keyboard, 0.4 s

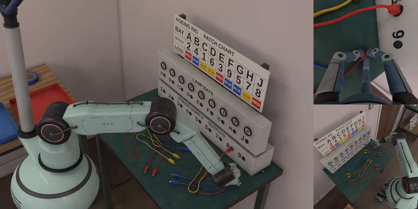R 324 1314 1148, 32 71 62, 93 -36 -8, 10, tips 0 -13 145, 10 5 147, -13 9 146. Base. Camera 2090, 0 63 78, 100 0 0

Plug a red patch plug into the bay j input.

> a2 r7 s1 x10
